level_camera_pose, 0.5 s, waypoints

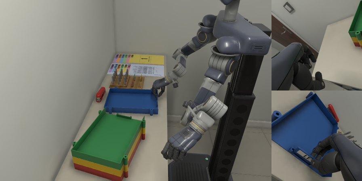R 147 811 1286, -5 98 19, -100 -6 3, 0, tips 16 39 124, 24 54 125, 6 53 125, -10 43 56, -22 42 51. L 140 646 591, -15 99 -8, 86 17 48, 15, tips 17 -26 106, 17 -68 108, 6 -44 74, -10 -40 66, -21 -39 59. Base. Camera 868, 0 52 86, 100 0 0
R537703572495598519400494503000t500500500i500500500m500500500r500500500l500500500 L535662398485599492586517548015t500500500i500500500m500500500r500500500l500500500 B500500500

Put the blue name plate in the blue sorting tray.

R536703570495598519400494502000t502510497i498496499m500493496 Lt500500499l501500501
